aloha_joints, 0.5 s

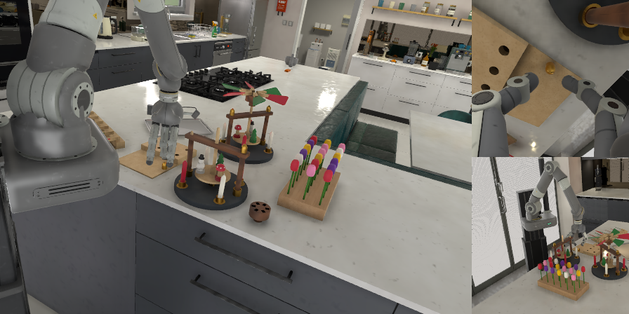R joints -46 28 -11 124 0 35 141, 411 247 75, -1 -3 -100, -53 -85 4, 32, tips 0 -29 176, 30 124 157, 0 27 178, -30 124 157. Torso joints 880. Base. Camera -23 -698 569, 56 71 -43, 82 -56 14
[-0.803, 0.496, -0.200, 2.159, -0.005, 0.615, 2.464, 0.21, 0.000, -0.029, 0.176, 0.030, 0.124, 0.157, 0.000, 0.027, 0.178, -0.030, 0.124, 0.157, 0.880, 0.000, 0.000, 0.000]

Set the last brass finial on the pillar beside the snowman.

[-0.779, 0.566, -0.176, 2.155, 0.041, 0.548, 2.455, 0.21, 0.000, -0.029, 0.176, 0.030, 0.125, 0.158, 0.000, 0.027, 0.178, -0.030, 0.124, 0.157, 0.880, 0.000, 0.000, 0.000]
